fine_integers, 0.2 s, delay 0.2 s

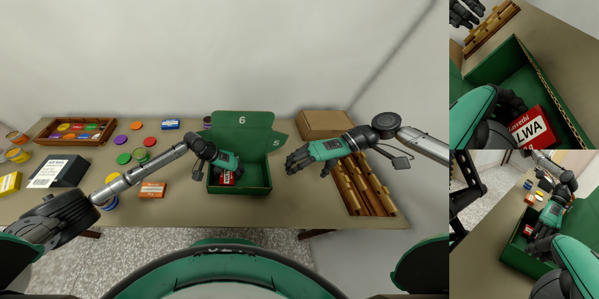R 341 -269 907, -14 15 -98, 5 99 14, 96, tips 15 -12 123, 21 106 124, 4 106 125, -12 107 122, -28 105 102. L 383 -11 802, 0 1 -100, 2 100 1, 66, tips 15 -6 125, 21 -88 126, 4 -87 126, -13 -88 122, -27 -87 110. Base. Head 0 49. Camera 108 0 1345, 60 0 -80, 0 -100 0
34120,-26893,90721,-617,-29860,-2176,9600,1481,-1205,12296,2085,10552,12427,397,10648,12529,-1240,10694,12166,-2794,10461,10205,38274,-1131,80184,285,31368,170,6646,1486,-597,12463,2121,-8756,12596,364,-8729,12583,-1283,-8808,12188,-2706,-8709,10978,0,0,0,-5,8539

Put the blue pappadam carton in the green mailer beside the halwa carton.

34115,-26891,90724,-618,-29861,-2176,9600,1488,-1173,12276,2079,10535,12459,441,10580,12545,-1225,10702,12153,-2783,10467,10215,38296,-274,87513,-121,31356,150,6640,1493,-611,12466,2117,-8778,12595,367,-8715,12584,-1279,-8829,12188,-2771,-8975,10864,-1,-1,1,-32,8539
